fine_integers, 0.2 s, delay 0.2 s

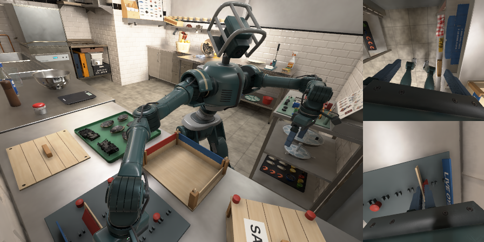R 432 -709 46, 5 -18 -98, 26 -95 18, 8. L 462 37 153, 0 0 -100, 0 -100 0, 110. Base. Camera 636 -716 543, -69 52 -51, 56 82 8
43183,-70862,4632,29332,3888,394,756,46240,3671,15336,31405,18,11,11000,0,0,0

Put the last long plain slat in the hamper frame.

43147,-70533,5347,29468,3915,316,0,46293,3598,15304,31415,17,0,11000,12,-2,3
